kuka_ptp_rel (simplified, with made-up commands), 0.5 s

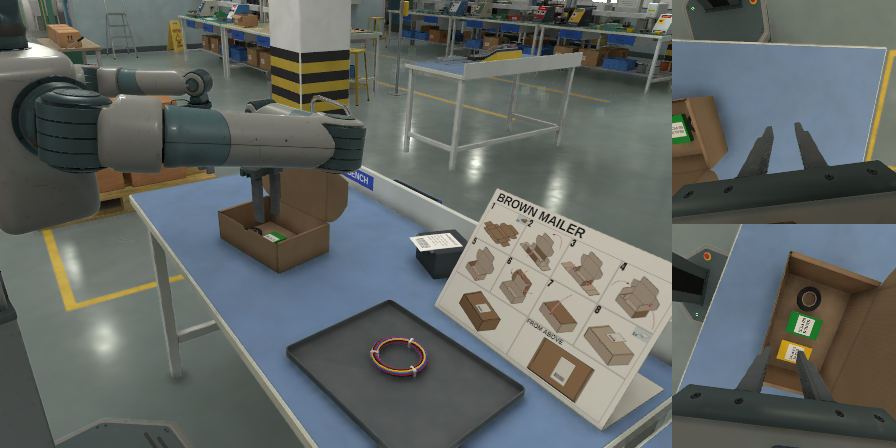R joints 81 23 -92 107 -100 87 -16, 541 -42 124, 0 0 -100, 98 19 0, 46. L joints 73 55 -76 108 81 -92 53, 571 330 142, 0 -1 -100, -3 100 -1, 40. Torso joints 753. Base. Camera -145 -1063 684, 61 67 -43, 74 -67 1

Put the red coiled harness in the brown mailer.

R: PTP_REL {A1 -0.45, A2 15.68, A3 -0.88, A4 8.92, A5 -0.75, A6 -1.69, A7 -6.55}
R: GRIP(43.4)
L: PTP_REL {A1 -0.03, A2 0.01, A3 -0.01, A4 -0.06, A5 -0.01, A6 0.05, A7 -0.07}
